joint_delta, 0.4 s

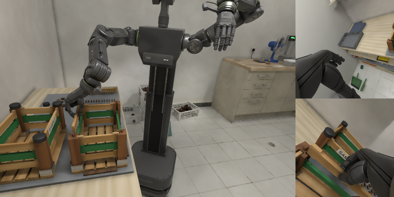R joints 97 10 -126 49 81 -76 103, 684 -198 205, -3 -2 -100, 50 -87 0, 4, tips 13 31 105, 20 48 105, 5 48 105, -8 36 47, -19 35 43. L joints -12 128 33 108 108 -62 39, 491 289 499, 0 0 -100, -100 0 0, 81, tips 13 10 103, 18 -89 104, 3 -90 105, -11 -90 102, -24 -88 86. Torso joints 836. Base. Camera 1182 215 570, -88 -22 -42, -27 96 7

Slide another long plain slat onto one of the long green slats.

R487498500493494507504496t501516494i499492497m500492496r500499501l500500500 B500500500
